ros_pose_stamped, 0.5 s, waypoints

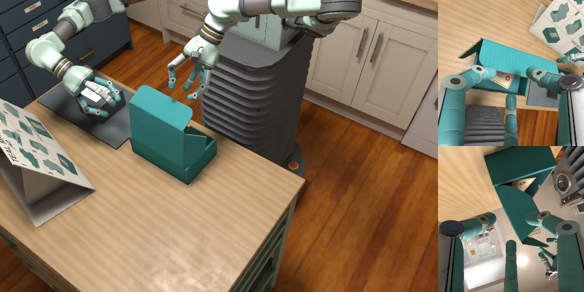R 567 -170 179, -17 82 -54, -69 29 66, 50, tips 0 -33 147, 29 16 146, -28 17 147. L 474 47 285, 55 -19 -81, 57 -62 53, 50, tips 0 33 147, 29 -16 147, -29 -16 147. Base. Camera 1082 609 1031, -51 -38 -77, -58 81 -1
right_pose: {position: {x: 0.5672, y: -0.1703, z: 0.1794}, orientation: {x: -0.372, y: 0.796, z: 0.466, w: 0.108}}
right_gripper: {position: 0.0500}
right_thumb: {thumb_x: 0.0000, thumb_y: -0.0330, thumb_z: 0.1468}
right_index: {index_x: 0.0288, index_y: 0.0163, index_z: 0.1464}
right_middle: {middle_x: -0.0284, middle_y: 0.0166, middle_z: 0.1467}
left_pose: {position: {x: 0.4737, y: 0.0471, z: 0.2854}, orientation: {x: 0.872, y: 0.382, z: 0.227, w: 0.206}}
left_gripper: {position: 0.0500}
left_thumb: {thumb_x: 0.0000, thumb_y: 0.0331, thumb_z: 0.1466}
left_index: {index_x: 0.0285, index_y: -0.0163, index_z: 0.1466}
left_middle: {middle_x: -0.0287, middle_y: -0.0164, middle_z: 0.1470}
base: {forward: 0.0000, left: 0.0000, turn_left: 0.000}

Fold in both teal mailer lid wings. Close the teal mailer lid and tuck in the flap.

right_pose: {position: {x: 0.5661, y: -0.1620, z: 0.1793}, orientation: {x: -0.375, y: 0.796, z: 0.462, w: 0.112}}
right_gripper: {position: 0.0503}
right_thumb: {thumb_x: 0.0000, thumb_y: -0.0329, thumb_z: 0.1468}
right_index: {index_x: 0.0292, index_y: 0.0163, index_z: 0.1470}
right_middle: {middle_x: -0.0286, middle_y: 0.0169, middle_z: 0.1468}
left_pose: {position: {x: 0.4724, y: 0.1115, z: 0.2620}, orientation: {x: 0.766, y: 0.568, z: 0.012, w: 0.300}}
left_gripper: {position: 0.0505}
left_thumb: {thumb_x: 0.0000, thumb_y: 0.0332, thumb_z: 0.1465}
left_index: {index_x: 0.0292, index_y: -0.0163, index_z: 0.1465}
left_middle: {middle_x: -0.0289, middle_y: -0.0164, middle_z: 0.1469}
